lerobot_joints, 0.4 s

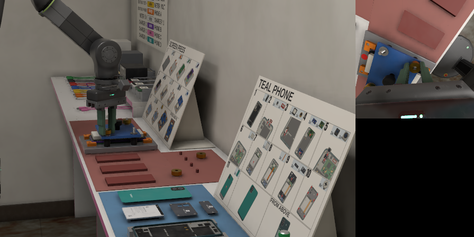R joints -6 30 102 0 48 65, 474 -21 67, 0 0 -100, -86 -51 0, 25. Torso joints 354. Base. Camera 206 -1673 498, 27 93 -23, 96 -28 1
{"j1.pos": -6.1, "j2.pos": 30.4, "j3.pos": 101.5, "j4.pos": -0.1, "j5.pos": 48.3, "j6.pos": 65.3, "grip.pos": 23, "t1.pos": 354.0, "forward.pos": 0.0, "left.pos": 0.0, "turn_left.pos": 0.0}

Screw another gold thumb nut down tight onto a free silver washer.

{"j1.pos": -6.1, "j2.pos": 30.3, "j3.pos": 101.6, "j4.pos": 0.0, "j5.pos": 48.3, "j6.pos": 121.0, "grip.pos": 0, "t1.pos": 354.1, "forward.pos": 0.0, "left.pos": -0.1, "turn_left.pos": 0.0}
